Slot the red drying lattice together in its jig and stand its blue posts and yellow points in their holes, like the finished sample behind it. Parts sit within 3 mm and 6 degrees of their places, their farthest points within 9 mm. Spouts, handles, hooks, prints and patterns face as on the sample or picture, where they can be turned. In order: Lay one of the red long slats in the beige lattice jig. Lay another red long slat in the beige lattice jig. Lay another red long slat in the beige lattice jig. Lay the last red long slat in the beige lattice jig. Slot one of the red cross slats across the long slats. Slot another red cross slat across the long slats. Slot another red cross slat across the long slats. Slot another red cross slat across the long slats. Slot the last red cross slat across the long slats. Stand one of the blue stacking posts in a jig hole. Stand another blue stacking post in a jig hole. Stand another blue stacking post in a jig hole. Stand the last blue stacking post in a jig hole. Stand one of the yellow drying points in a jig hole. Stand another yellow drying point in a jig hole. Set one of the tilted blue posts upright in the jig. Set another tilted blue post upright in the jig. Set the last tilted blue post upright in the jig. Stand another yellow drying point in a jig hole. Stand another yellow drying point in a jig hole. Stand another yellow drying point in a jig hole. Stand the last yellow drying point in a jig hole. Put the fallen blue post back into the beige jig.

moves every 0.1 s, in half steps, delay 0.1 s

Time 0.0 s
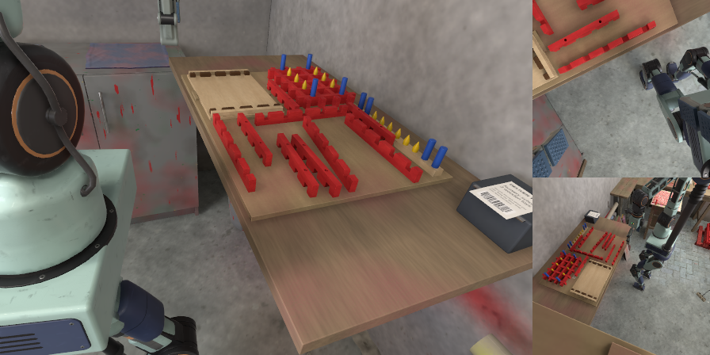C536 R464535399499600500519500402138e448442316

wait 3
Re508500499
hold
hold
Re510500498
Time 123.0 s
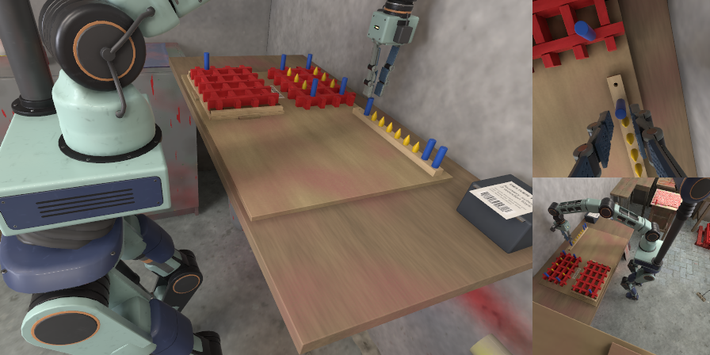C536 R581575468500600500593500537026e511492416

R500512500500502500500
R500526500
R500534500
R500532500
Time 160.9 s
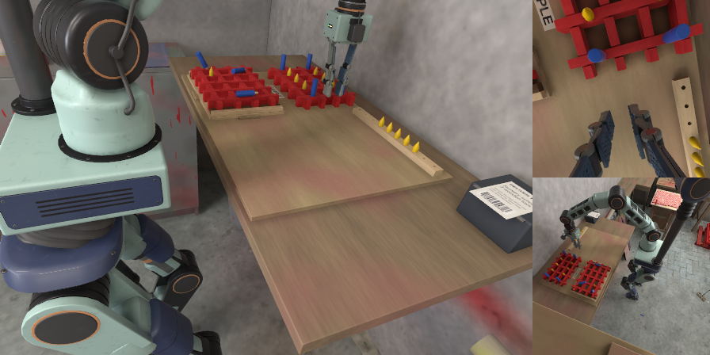C536 R556576465500600499593500537024e494471414

R597510462
R590508465
R579508470
R560506478
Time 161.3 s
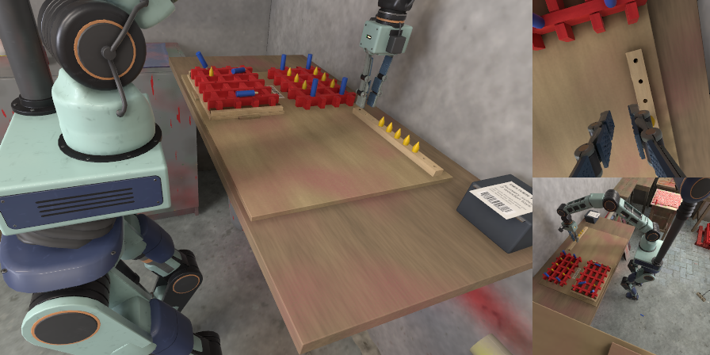C536 R577578456500600500593500537024e506481412

R543504483
R525504491
R510506498
hold
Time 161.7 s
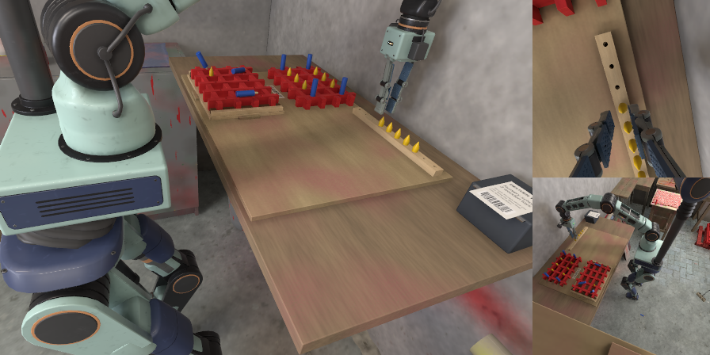C536 R587579453500600500593500537024e513488411

hold
hold
R500512500
R500524500
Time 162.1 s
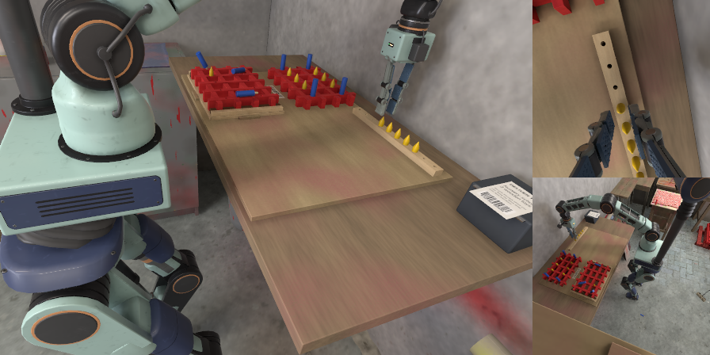C536 R587580453500600500593500537024e513489411

R499530498
R499530498
R500522500
R500514500
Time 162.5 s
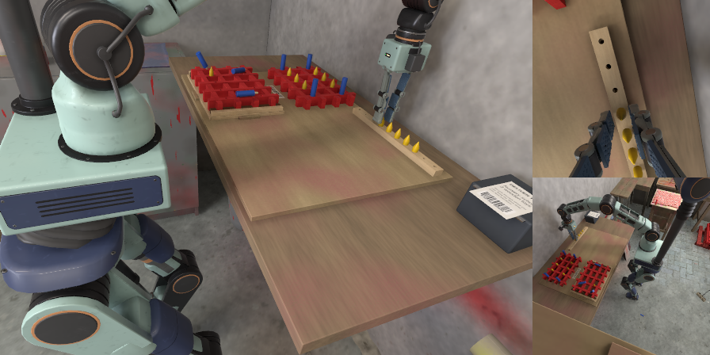C536 R587586452500600500593500537024e514490411

R500506500
R500502500
hold
R500500500500500500476
hold
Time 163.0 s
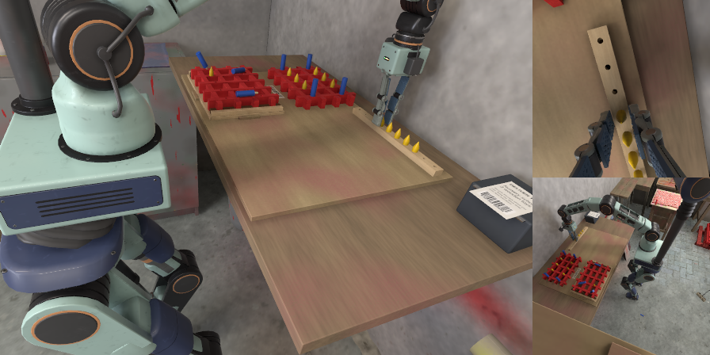C536 R587588453500600500593500537024e514491411

hold
hold
R500498500
R500486500
